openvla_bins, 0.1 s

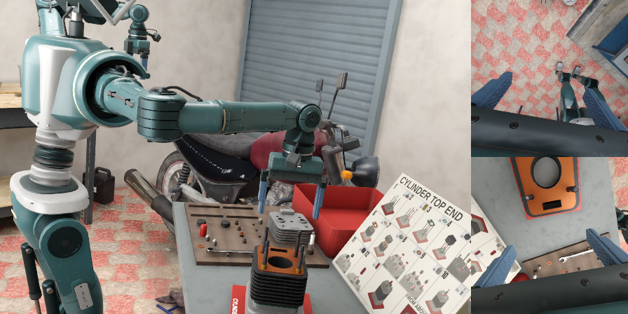R 116 115 1093, -11 96 26, -99 -11 -4, 108. L -358 -300 1806, -11 96 26, 56 28 -78, 110. Base. Camera 592, 12 -96 -26

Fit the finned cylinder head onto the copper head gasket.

131 128 149 128 125 127 251 128 128 128 128 128 128 255 128 128 128
